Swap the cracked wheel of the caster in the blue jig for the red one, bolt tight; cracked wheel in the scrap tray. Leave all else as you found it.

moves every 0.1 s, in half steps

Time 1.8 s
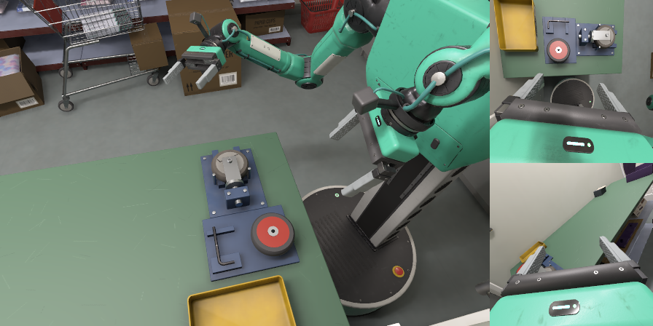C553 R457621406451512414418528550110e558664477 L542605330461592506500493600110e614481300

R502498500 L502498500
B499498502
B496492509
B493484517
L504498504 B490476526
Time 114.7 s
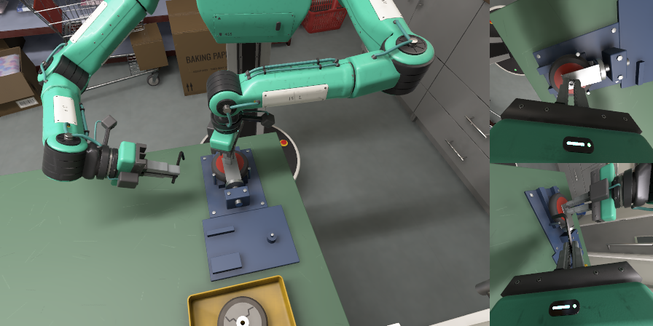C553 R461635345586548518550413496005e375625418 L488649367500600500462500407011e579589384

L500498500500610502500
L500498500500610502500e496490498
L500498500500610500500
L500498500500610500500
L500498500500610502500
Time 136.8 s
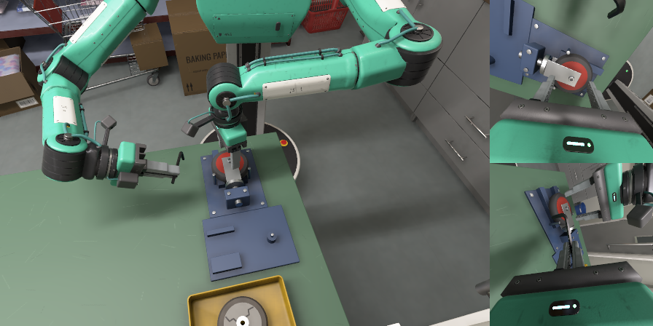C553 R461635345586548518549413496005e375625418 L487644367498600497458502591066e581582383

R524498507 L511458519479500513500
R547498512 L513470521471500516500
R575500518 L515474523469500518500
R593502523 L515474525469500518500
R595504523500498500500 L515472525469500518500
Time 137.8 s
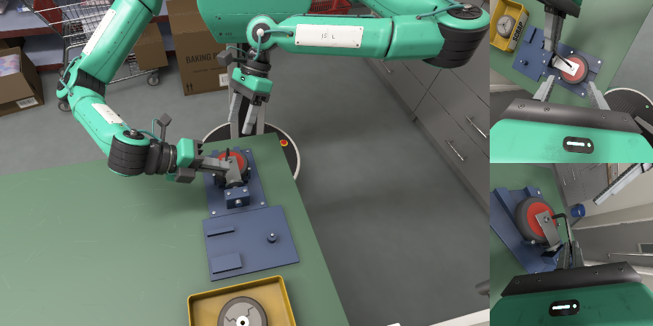C553 R488639350586548519550413497005e386632413 L494630377472583453453531583066e600576388

R502506502 L504496506496500502500
L504496504496500502500
R500500502
hold
hold
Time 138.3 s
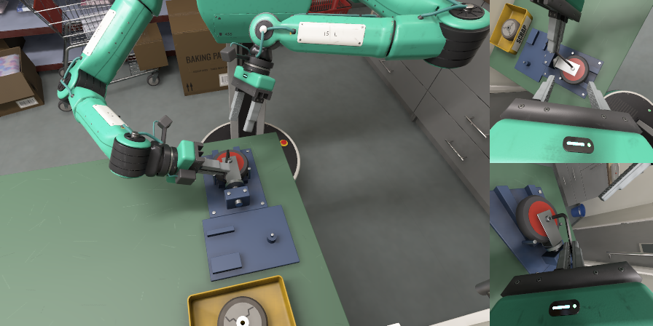C553 R488640350586548519550413497005e386632413 L494629378471582450453533582066e602576388

hold
hold
R502504502
R504510502498502500500
R504510502
R502508502500502500500
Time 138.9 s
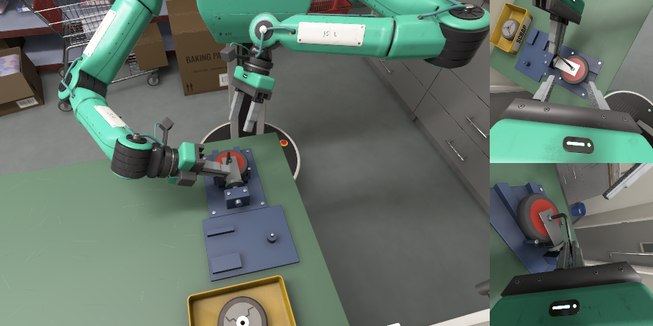C553 R489642350586548518550413497005e386633413 L494629378471582450453533582066e602576388

R502506504
R502506504
hold
hold
hold
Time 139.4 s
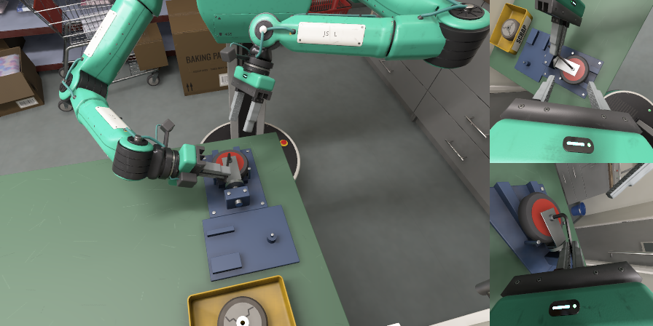C553 R489644350586548517550413496005e386633414 L494629378471582450453533582066e601576388

R494498502500514500500
R486498503500530500500
R478498505500536500500 L500498504
R478498507500536500500
R478498509500536500500
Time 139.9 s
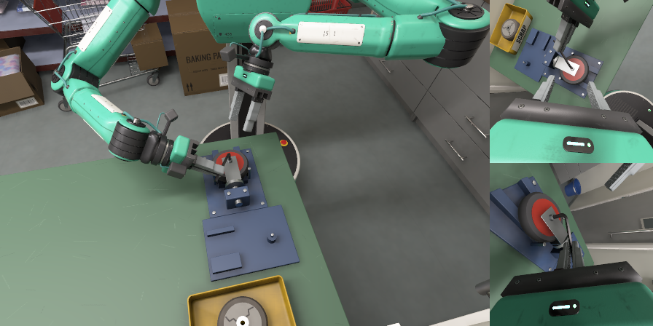C553 R484644351587548492546413483005e377633423 L494629378471582450453533582066e601576388

R479498511500536502500
R477498515502534502500
R477498517502530500500
R481498517502518500500
R487498515
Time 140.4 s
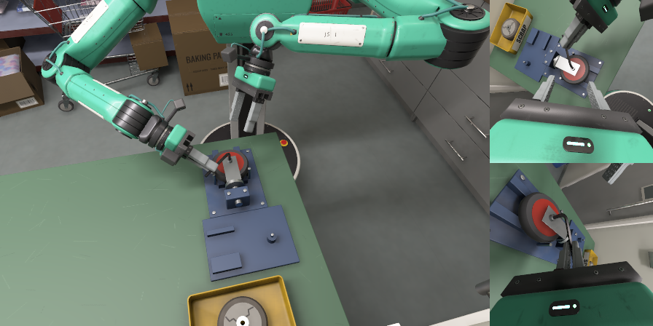C553 R481644353582548470540413472005e368630433 L495629378470582450453533582066e602576388

hold
hold
hold
R491500512
R489500515502494502500
hold
